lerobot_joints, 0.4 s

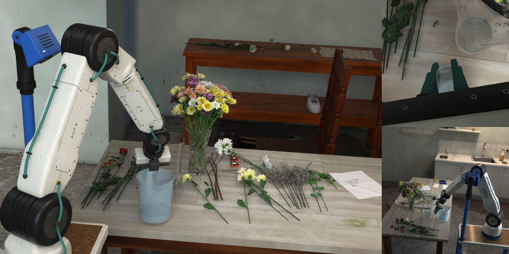R joints -63 24 119 47 26 -88, 427 512 117, -15 41 -90, 94 34 0, 22. Camera 707 -1250 1000, -8 93 -37, 99 10 3
{"j1.pos": -63.3, "j2.pos": 23.9, "j3.pos": 119.2, "j4.pos": 47.5, "j5.pos": 26.1, "j6.pos": -87.9, "grip.pos": 20}

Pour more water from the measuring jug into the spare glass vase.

{"j1.pos": -67.2, "j2.pos": 17.2, "j3.pos": 120.2, "j4.pos": 46.5, "j5.pos": 31.0, "j6.pos": -87.1, "grip.pos": 0}
